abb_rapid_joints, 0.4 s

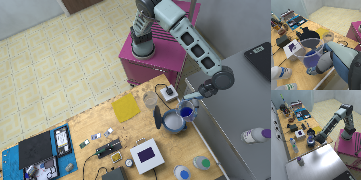R joints -38 26 23 92 127 -81 21, 756 355 212, 77 11 -63, -16 -92 -36, 55, tips 12 5 105, 18 74 105, 3 72 106, -10 69 102, -23 71 92. Camera 994 288 959, -33 -26 -91, -35 93 -14
MoveAbsJ [-38.1,25.9,22.6,91.9,126.6,-81.4,21.0], vmax, fine, tool0;
g_MoveTo 55.3;
Set_thumb [12.4,5.5,104.8];
Set_index [17.8,74.3,105.5];
Set_middle [3.1,72.4,105.6];
Set_ring [-10.4,69.1,102.2];
Set_little [-23.0,70.6,91.9];

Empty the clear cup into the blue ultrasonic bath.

MoveAbsJ [-38.1,29.7,23.2,92.6,126.4,-72.6,28.4], vmax, fine, tool0;
g_MoveTo 40.8;
Set_thumb [13.7,22.9,103.8];
Set_index [17.7,63.9,105.3];
Set_middle [3.3,65.2,104.9];
Set_ring [-10.4,68.8,102.2];
